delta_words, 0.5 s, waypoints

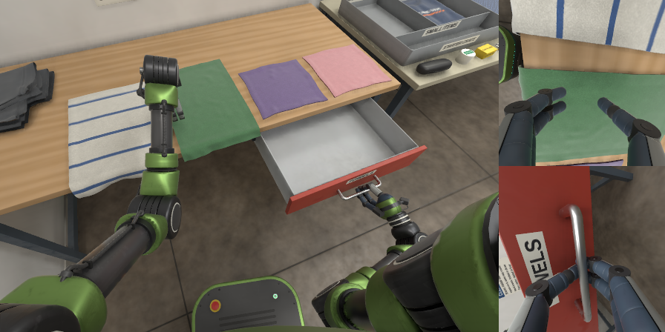R 407 778 383, -33 50 80, 18 87 -46, 0, tips 0 -4 142, 12 0 144, -12 1 144. L -249 579 585, -5 99 12, -38 -13 92, 45, tips 0 32 145, 12 -31 146, -12 -30 147. Base. Head -8 58. Camera 1468, 0 85 53, 100 0 0

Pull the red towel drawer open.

R right 7 near 15 tipaway 0t500517490i500486492m500489494 L right 0 open 1t500500501i500500500m500500500 B500500500
